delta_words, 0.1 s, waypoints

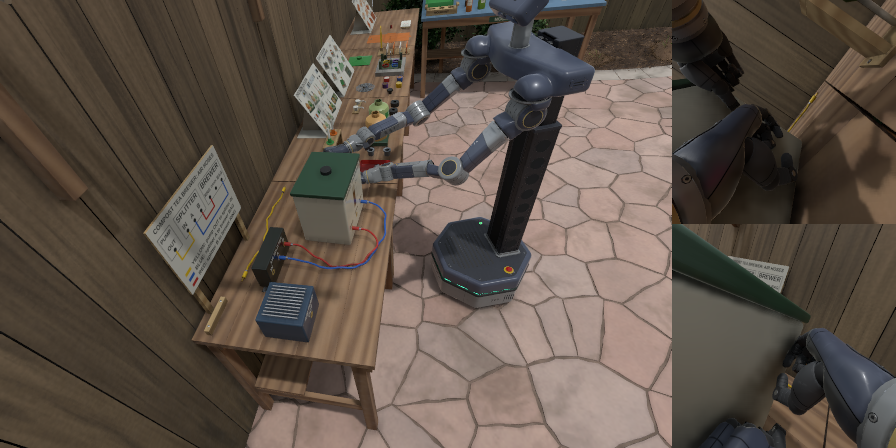R -171 902 1228, -53 69 -49, -74 -66 -13, 4, tips 17 32 106, 19 57 106, 6 44 74, -10 40 66, -21 39 60. L -126 1024 1233, -68 71 -18, 73 62 -28, 14, tips 17 -26 107, 17 -68 107, 7 -43 74, -9 -40 66, -21 -39 60. Base. Camera 1868, -10 71 70, 99 14 0

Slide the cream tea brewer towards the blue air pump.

R right 4 down 2 near 42 tipaway 2 ccw 2 open 6t500500500i498513506m500500500r500500500l500500499 L left 6 near 40 tipaway 4 ccw 2 open 1t500501500i499500500m499500500r502500500l496501501 B500500500
